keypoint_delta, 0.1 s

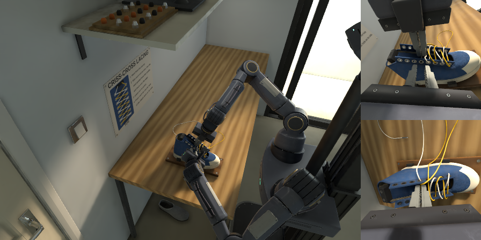R 92 905 868, -34 93 12, 87 36 -33, 3. L 69 911 813, 4 42 91, 78 56 -30, 18. Base. Camera 1047, 0 65 76, 100 0 0

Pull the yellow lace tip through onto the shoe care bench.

R496500492497498502504501499 L504501508494496501503501498 B500500500
